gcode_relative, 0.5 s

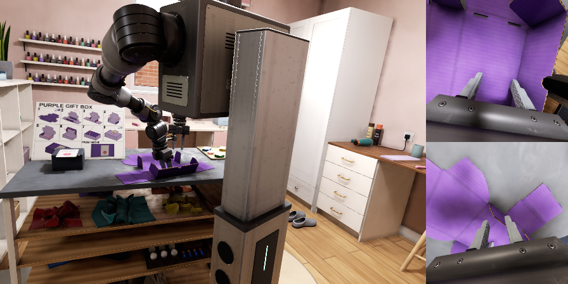R 570 -177 886, -10 8 -99, -60 -80 -1, 34. L 449 -42 817, -2 -31 -95, -100 6 0, 62. Base. Camera -510 582 1238, 71 -67 -23, -67 -74 9

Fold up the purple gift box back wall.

T1 G91 G1 X8.3 Y-1.6 Z-2.1 A3.4 B5.4 C30.6 S38.2
T2 G91 G1 X0.0 Y0.0 Z0.0 A0.0 B0.0 C0.0 S62.2
